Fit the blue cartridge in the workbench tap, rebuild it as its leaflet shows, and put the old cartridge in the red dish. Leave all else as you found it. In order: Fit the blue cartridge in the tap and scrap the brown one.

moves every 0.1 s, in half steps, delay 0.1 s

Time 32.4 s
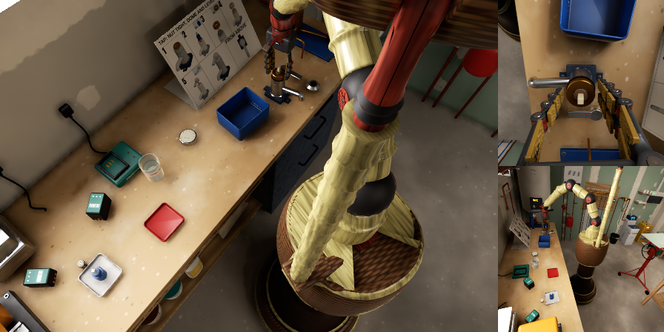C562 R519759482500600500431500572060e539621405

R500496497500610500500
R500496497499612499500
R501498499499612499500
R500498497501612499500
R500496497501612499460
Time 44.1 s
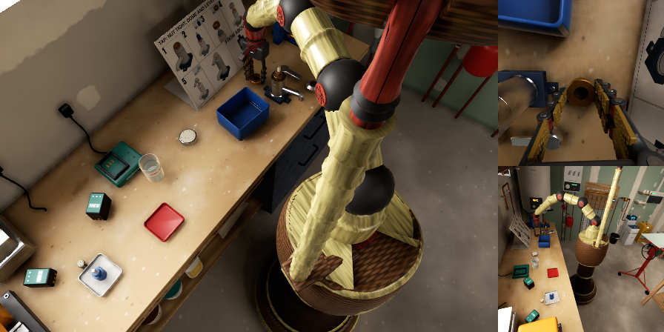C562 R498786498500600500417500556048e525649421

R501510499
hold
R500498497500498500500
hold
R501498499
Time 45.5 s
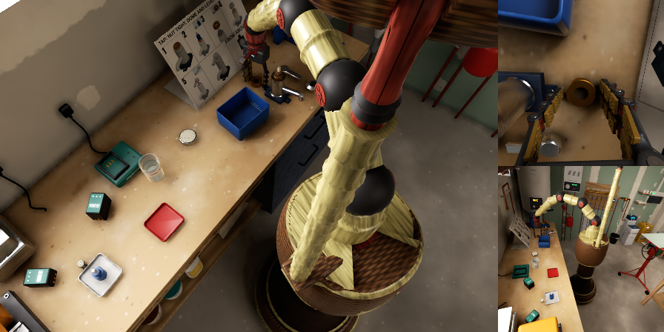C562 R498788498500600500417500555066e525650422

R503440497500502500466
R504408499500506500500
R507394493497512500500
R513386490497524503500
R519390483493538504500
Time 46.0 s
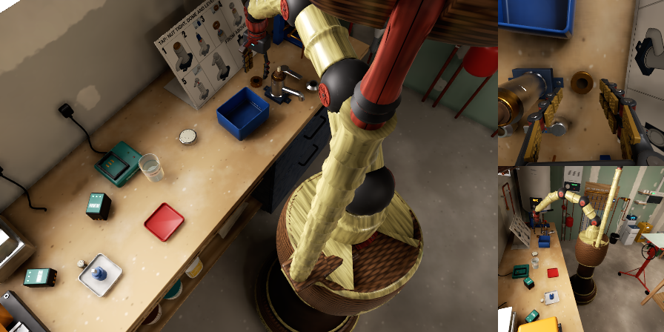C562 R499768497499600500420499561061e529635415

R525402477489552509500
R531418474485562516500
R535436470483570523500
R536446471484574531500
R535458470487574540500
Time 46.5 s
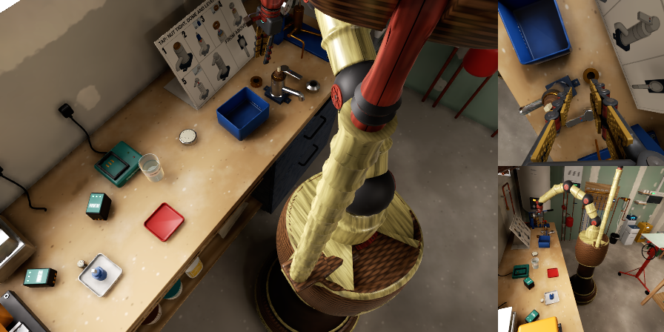C562 R507747491483598494463499593032e541621408

R533466471492574545500
R532476470497572550500
R531482474504570551500
R529492478511566549500
R528500480515558545500
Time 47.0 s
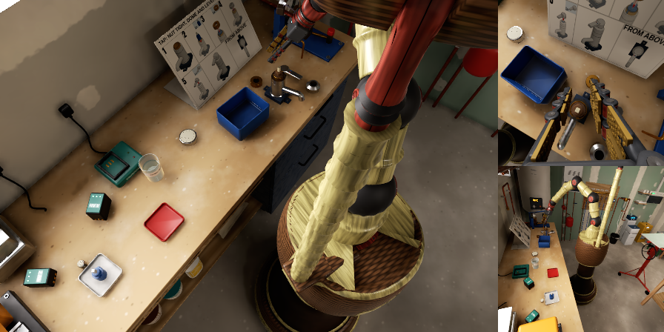C562 R515740484444581516527499596032e557612394

R525508483516550538500
R522516485518544531500
R518526490513530521500
R510536493507514510468
R501536499
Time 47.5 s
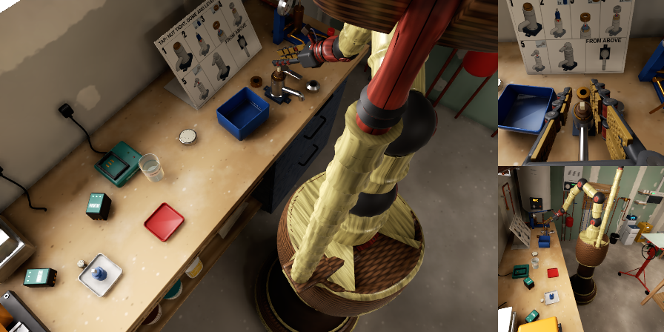C562 R521745480436560548560500580032e562619389

R499534499
R500520497
R501508493
hold
hold
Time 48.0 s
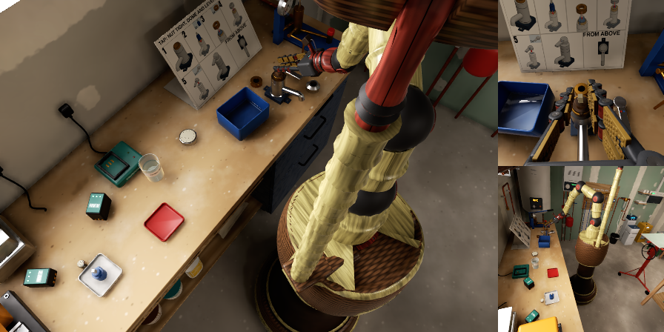C562 R521752480436559549560500580015e562622391

hold
hold
hold
hold
hold
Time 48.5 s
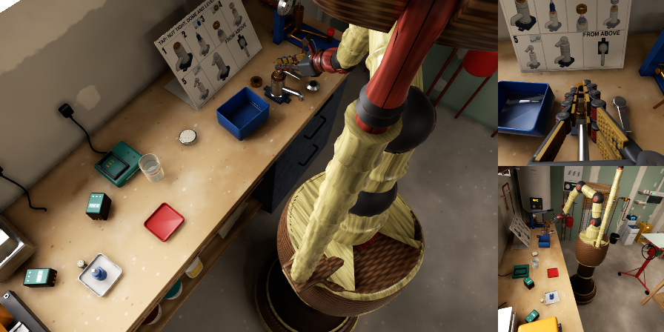C562 R521752480436559549560500580008e562622391

R497498497
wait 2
R499494496
R499480496
R499464499
R499448499e498474476
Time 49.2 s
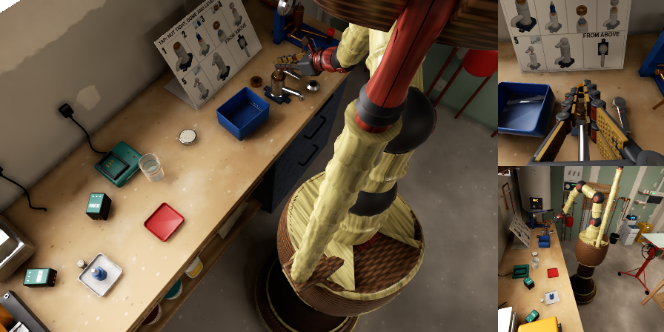C562 R521748480436559549561500580008e562620389

R494442492e495474470
R475454462500492500500e489474468
R451474430500486500500
R433490408501482501500
R427494397501480501500
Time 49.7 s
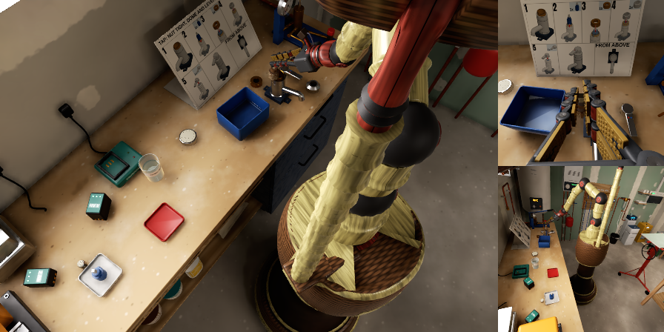C562 R512740468433559544554499584008e558613378

R424494394499480501500
R426496393499480501500
R426500393499478501500
R427500394499478501500
R426500395500478500500
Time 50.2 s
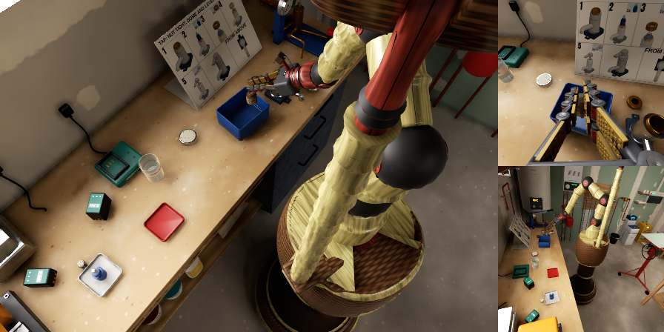C562 R492740440426559531539500592008e552609367

R427500394500478500500
R427502394499478501500
R429502395499478501500
R429504395499478501500
R430506394499478501500
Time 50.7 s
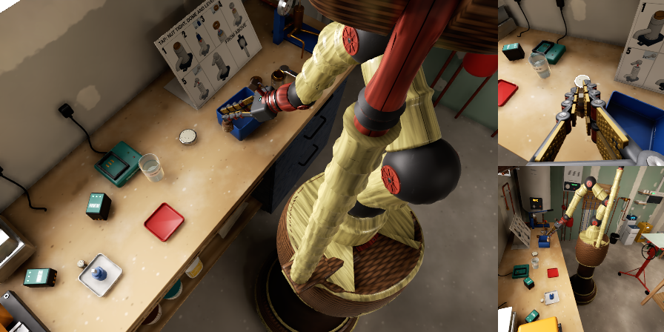C562 R472741413422560517521500598008e546608357

R429506395500478503500
R429506395500478503500
R430508394499480501500
R430510394499480501500
R431512395499478501500
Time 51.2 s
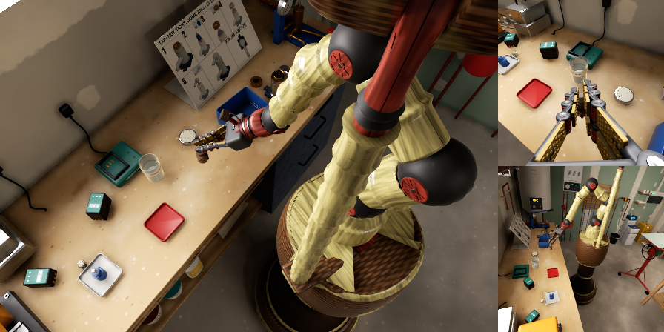C562 R452744385420560503503500600008e539610350

R430514397499478501500
R430518397500480500500
R432520398500480500500
R434524398499480501500
R436530402499480501500
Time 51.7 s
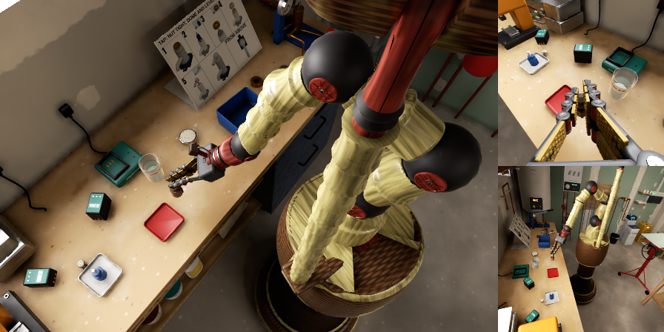C562 R432750358421560488485500599008e528615345

R445538416499482501500
R458540434500486503500
R475538459499492501500
R490532479499496501500
R498516493
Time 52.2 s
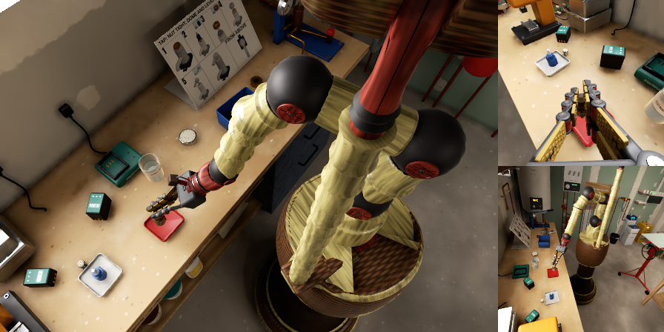C562 R422761343422559479475500597008e516624343

R503504497
hold
hold
hold
hold
R504496501
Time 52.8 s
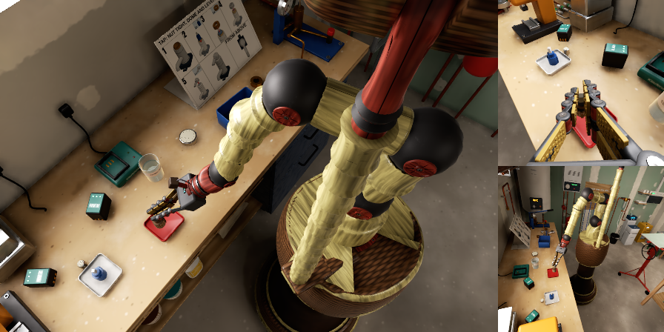C562 R421762343422559479475500597008e515625344

hold
R504496501
hold
hold
hold
R499516507
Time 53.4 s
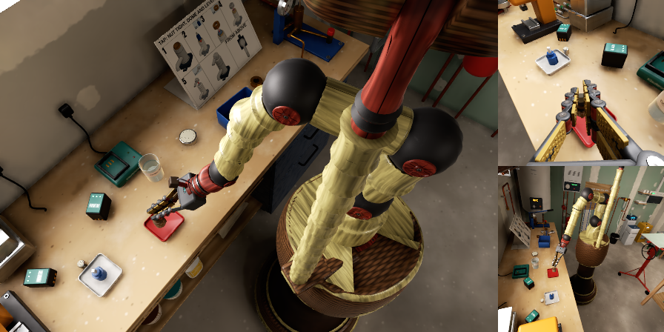C562 R422762343422559479475500597008e515625344

R496534516
R496542516
R497536511
R501526504
R506518500503500500526
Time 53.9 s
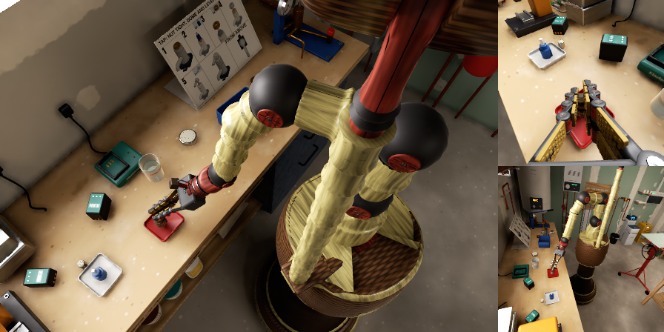C562 R420772346422559479474501597008e509633347

R506508497e497512500
R503498497500500500500e500506500
Re499504501
R501496501
hold
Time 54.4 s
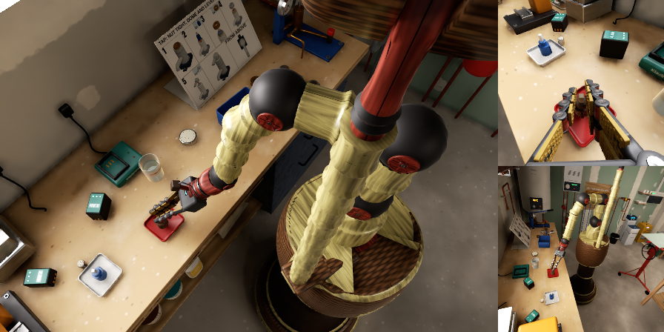C562 R420773346422559479474500597023e509635347

hold
hold
hold
hold
R501470499
R500444497501496499512
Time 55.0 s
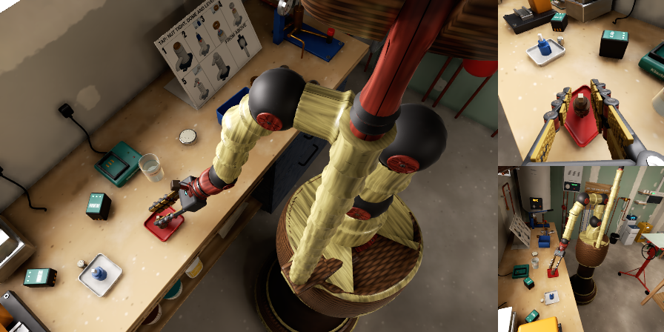C562 R420771346422560479474500597034e510633347

R494444489504476490500
R490462479507454481500
R481476479511442477500
R481486479515438476500
R483490478517436477500
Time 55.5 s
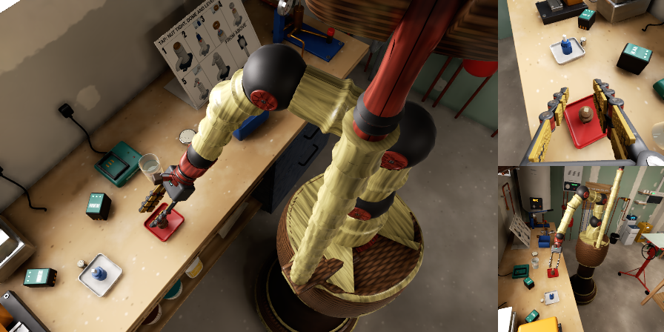C562 R417762342445573459440499580046e503621351

R485490475519430480500
R485490472524422481500
R482492472528416485500
R480494475529412490500
R478494474530410495500
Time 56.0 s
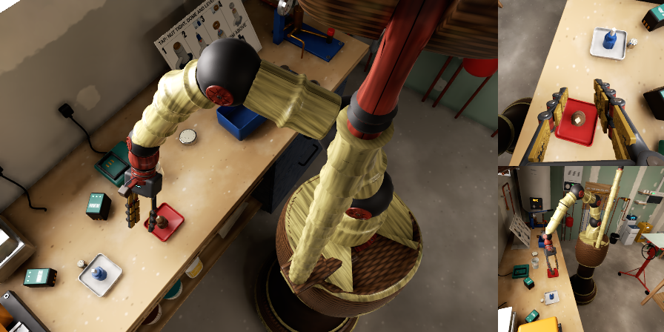C562 R411761335490589455402499521046e486621348

R475494474528410499500
R477494472527408504500
R475494474523408508500
R474496472520408511500
R474496472516410512500
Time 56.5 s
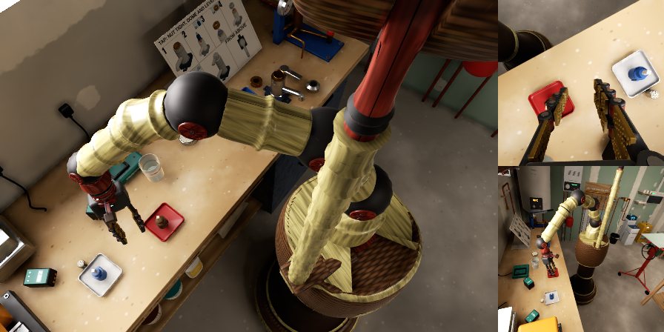C562 R403760328514597480420500440046e475627335

R471496472512410514500
R471496472507408515500
R471498472505408515500
R473498471502408516500
R471500469500408514500
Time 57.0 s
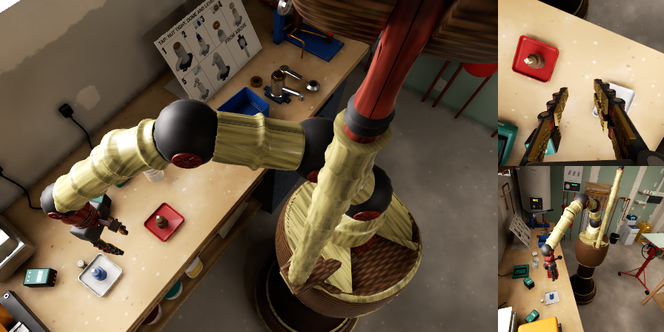C562 R394760321510600499493499400046e473629325

R471498469497408511500
R470500471497408509500
R470500471496408507500
R471502469494406506500
R471502469494406506500
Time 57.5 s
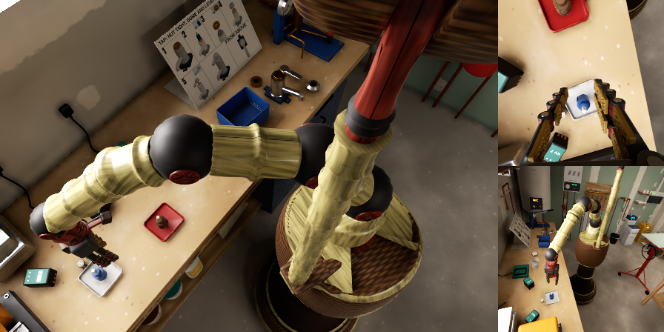C562 R385761313502600501571499430046e471632320

R471502469496408504500
R471504469497408503500
R475508471497414503500
R480512475499426501500
R486514483499446501500
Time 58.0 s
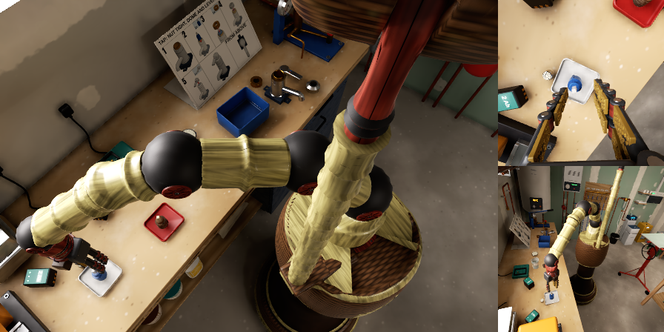C562 R377764305500600500600500502046e466638317

R493520490499468501500
R499516496499486501500
R504506499
R504498499
R504498499500500500500
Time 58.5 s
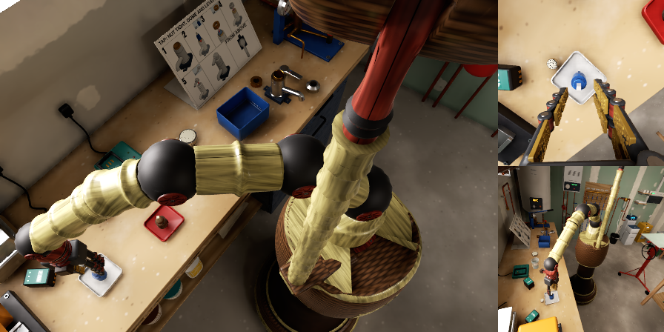C562 R376768304500600500599500517046e465641316

hold
hold
R503498500
R499508501501506501500
R494520500501512501500
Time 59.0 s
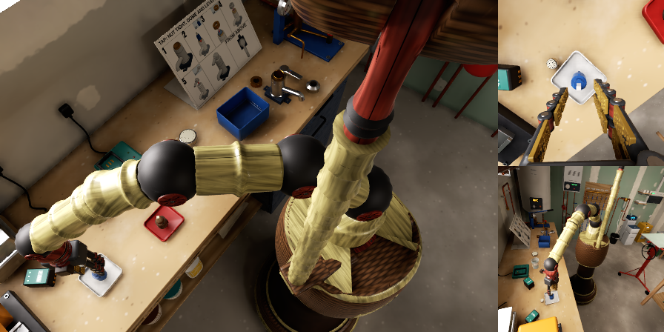C562 R376769304500600500599500516046e464642316

R496530499500510500500
R499532499500504500460
R503530500500500500460
R503522500500500503460
R506512500
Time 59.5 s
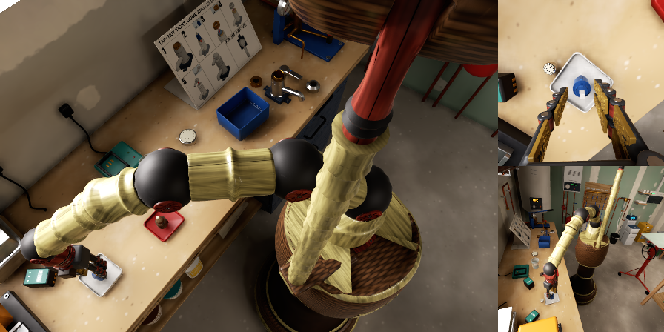C562 R374777304500600500599500512044e461648315

R506502500500500500460
R501496499500500500462
R501496499
hold
hold
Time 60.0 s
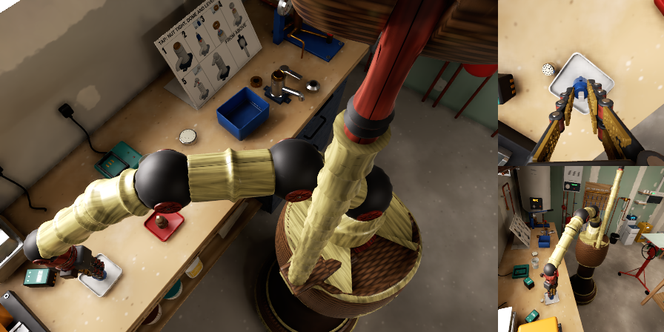C562 R374778304500600500599500511022e461649315

hold
hold
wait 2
R506496500
hold
hold
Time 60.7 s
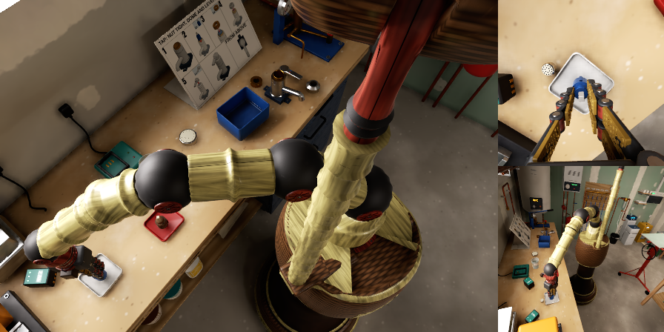C562 R375778304500600500599500511022e461649315

hold
R503472500
R506446503500502500500
R519422521500508500500
R540418542500516500500
R556422565500524500500
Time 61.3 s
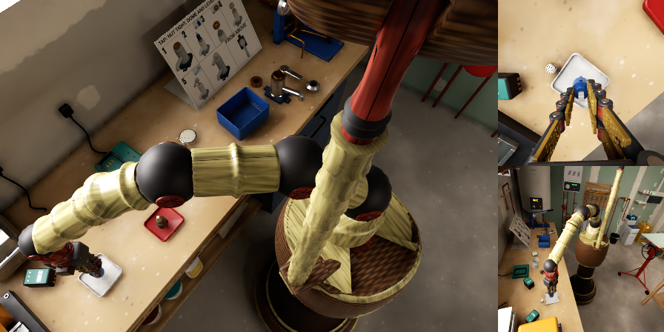C562 R377767307500600500600500507022e467637318

R568436582501530499500
R575452592500534497500
R577460593500536497500
R577466593501536499500
R577470593501536499500
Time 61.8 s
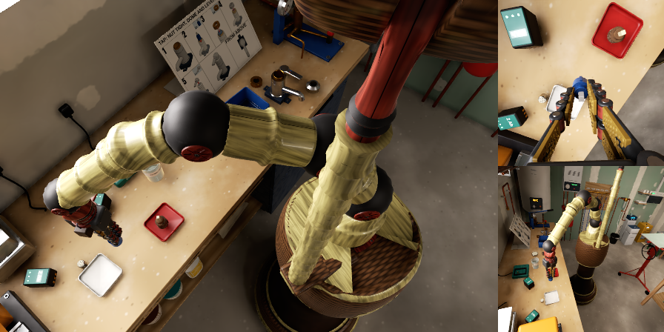C562 R395754330499600499598501478022e482619330

R581474595503536497500
R581474595503536497500
R581478595501536499500
R580480596501536499500
R581482597500536497500
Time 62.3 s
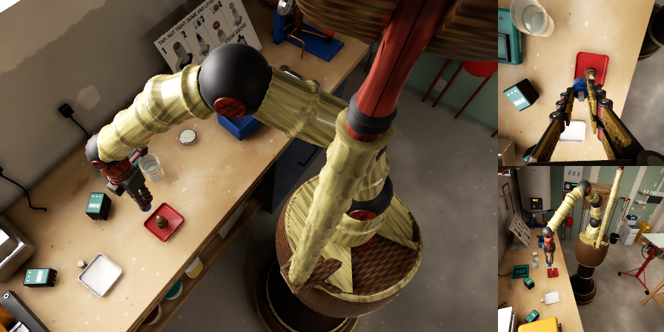C562 R416748355499600500585501448022e497609342

R580482596500536497500
R580484596501536499500
R580486596503538497500
R580488596503538497500
R580488596501536499500
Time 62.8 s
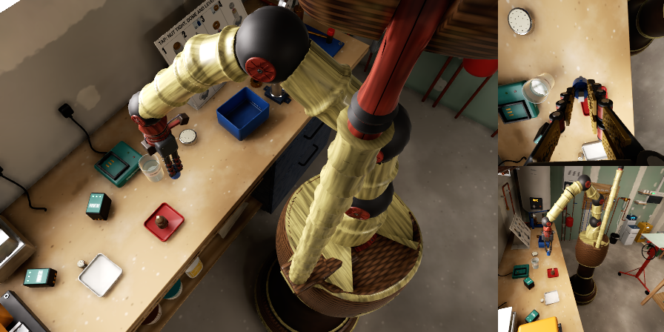C562 R437744381500600499563500422022e509603351

R580488596501536499500
R581490597501538499500
R581490597503536497500
R581492597503536497500
R580492596501536499500
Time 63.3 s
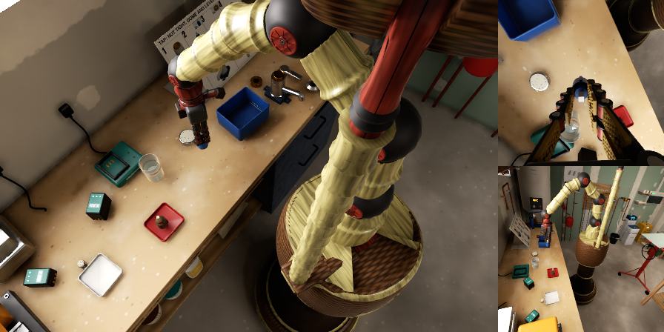C562 R458742406499600499534500406022e519601361

R580494596501538499500
R581494597503538497500
R581494597503536497500
R581494597501536499500
R581496597501536499500
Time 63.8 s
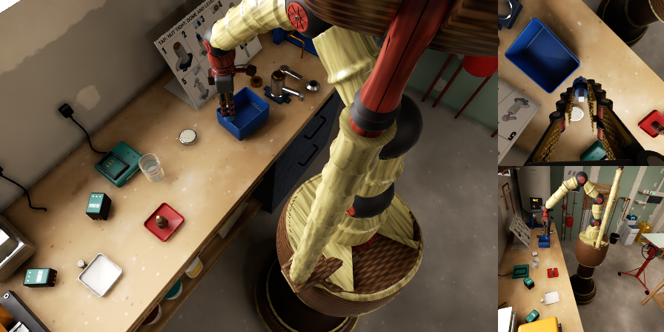C562 R479741432500600499501499400022e527602372

R580498599501536499500
R580498599501538499500
R580500599503538497500
R581500597503536497500
R581502597501536499500
